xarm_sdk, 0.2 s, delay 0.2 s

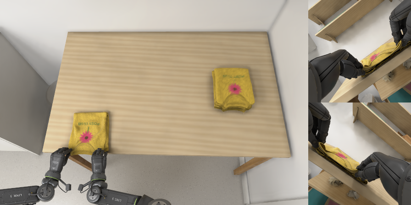R 530 -44 820, 70 15 -70, 71 3 71, 0, tips 12 37 105, 19 44 106, 2 44 106, -10 38 102, -23 40 92. L 528 90 822, 70 -15 -70, -71 3 -71, 0, tips 13 -35 105, 18 -45 106, 3 -41 106, -11 -38 102, -24 -40 92. Base. Camera 292 -361 1952, 40 6 -91, 6 -100 -4
right.set_servo_cartesian([529.6, -44.2, 819.6, 134.7, -4.8, 97.1])
right.set_gripper_position(0)
right.move_thumb(11.7, 37.2, 104.8)
right.move_index(18.7, 43.9, 106.0)
right.move_middle(2.3, 44.1, 105.8)
right.move_ring(-10.2, 38.1, 102.4)
right.move_little(-23.5, 39.7, 91.9)
left.set_servo_cartesian([527.7, 90.3, 822.1, -134.7, -5.1, -97.2])
left.set_gripper_position(0)
left.move_thumb(13.1, -34.8, 105.3)
left.move_index(18.0, -44.9, 106.3)
left.move_middle(3.1, -40.8, 106.2)
left.move_ring(-10.7, -37.9, 102.0)
left.move_little(-23.6, -40.3, 92.1)
base.move(0.0, 0.0, 0.0)

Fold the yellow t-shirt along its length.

right.set_servo_cartesian([533.2, -46.4, 831.6, 134.1, -4.8, 97.2])
right.move_thumb(17.3, 71.0, 84.8)
right.move_index(15.3, 23.0, 95.5)
right.move_middle(4.0, 33.5, 100.5)
right.move_ring(-10.2, 38.7, 102.3)
right.move_little(-23.4, 40.4, 91.8)
left.set_servo_cartesian([530.4, 88.2, 833.9, -134.3, -4.8, -97.3])
left.move_thumb(17.3, -70.5, 84.6)
left.move_index(15.6, -22.8, 95.3)
left.move_middle(4.7, -29.3, 99.4)
left.move_ring(-10.6, -38.1, 101.6)
base.move(-0.1, 0.0, 0.0)
